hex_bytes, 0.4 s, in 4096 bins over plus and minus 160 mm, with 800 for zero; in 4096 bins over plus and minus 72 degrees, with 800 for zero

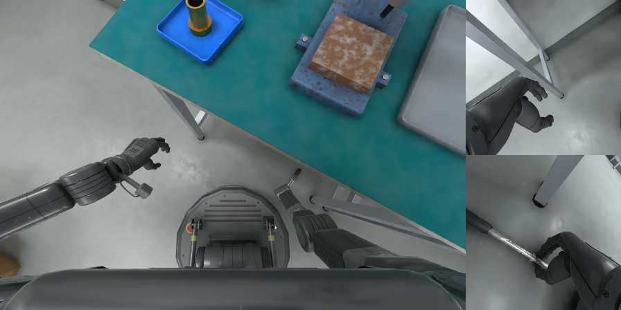R 312 980 -86, -13 98 13, 79 18 -59, 27, tips 15 26 124, 23 67 125, 6 67 125, -10 40 66, -21 39 59. L -245 529 79, 1 100 -4, -35 -4 -94, 40, tips 15 -19 124, 23 -74 125, 6 -74 125, -10 -40 66, -21 -39 60. Base. Head 0 52. Camera 998, 0 99 16, 100 0 0

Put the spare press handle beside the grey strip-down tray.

7FF804825800800800B7E80080080080080080080580E806800800800800800800800800800800800800949800800800800800800800800800800800800800800800800800800800800
